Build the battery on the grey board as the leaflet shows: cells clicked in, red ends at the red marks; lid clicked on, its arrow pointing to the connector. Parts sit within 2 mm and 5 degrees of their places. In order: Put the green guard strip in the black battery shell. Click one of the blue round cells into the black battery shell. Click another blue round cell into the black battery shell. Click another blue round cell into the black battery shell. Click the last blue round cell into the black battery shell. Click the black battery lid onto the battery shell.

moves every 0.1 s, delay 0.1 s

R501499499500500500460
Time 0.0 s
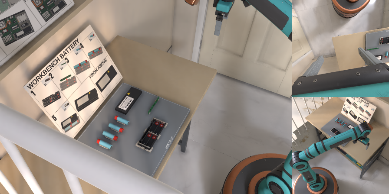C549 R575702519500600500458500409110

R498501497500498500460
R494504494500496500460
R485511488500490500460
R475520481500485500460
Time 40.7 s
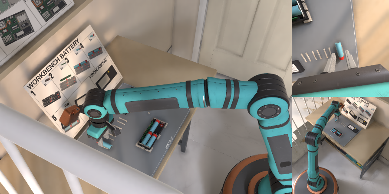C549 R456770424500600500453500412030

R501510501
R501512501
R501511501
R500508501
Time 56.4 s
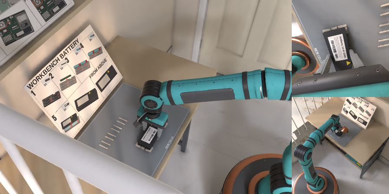C549 R505773437500600500412500547055

hold
R501500500
R501502500
R501505500
R501507500
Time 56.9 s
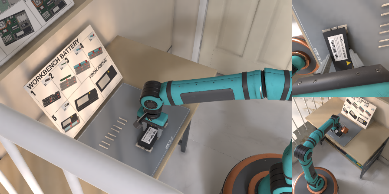C549 R505774437500600500412500547055

R501508500
R501510500
hold
hold
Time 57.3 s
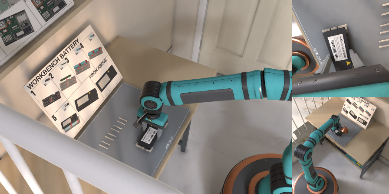C549 R504774437500600500412500547055

R501507500
R501505500
R501503500
R501500500
R501498500
R501496500
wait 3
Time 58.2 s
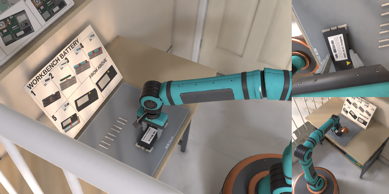C549 R504774437500600500412500547055

hold
R501498500
R501499500
R501500500
R501500500500500500514
R501500500500500500509
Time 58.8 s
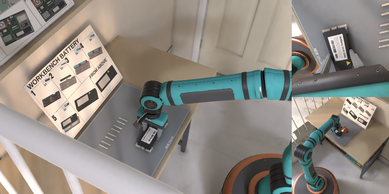C549 R504774437500600500412500547055

hold
hold
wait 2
R501494500
R501488500500500500540
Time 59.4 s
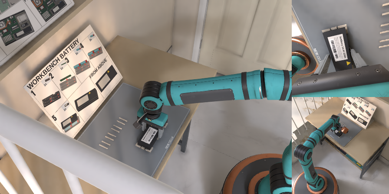C549 R504774437500600500412500547064

R501478500500500500540
R501471500500500500540
R501465500500500500520
R501463500
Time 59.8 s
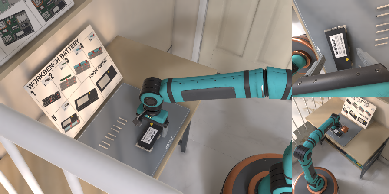C549 R504768437500600500412500547108

R501463500
R501466500
R501473500
R501480500
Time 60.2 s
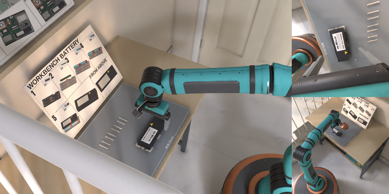C549 R505755437500600501412500547110

R501489500
hold
hold
hold
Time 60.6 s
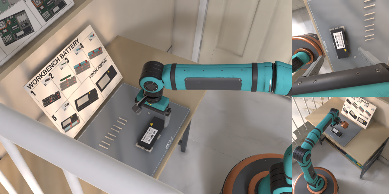C549 R505750437501600500412500547110

hold
hold
hold
hold
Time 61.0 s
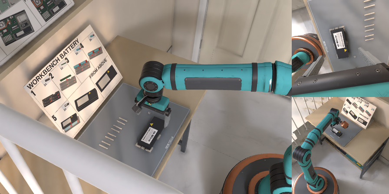C549 R505750437501600500412500547110

hold
hold
hold
hold
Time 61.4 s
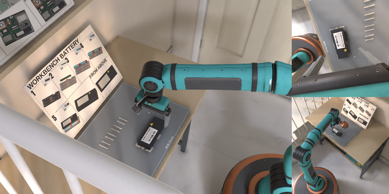C549 R505750437501600500412500547110

done
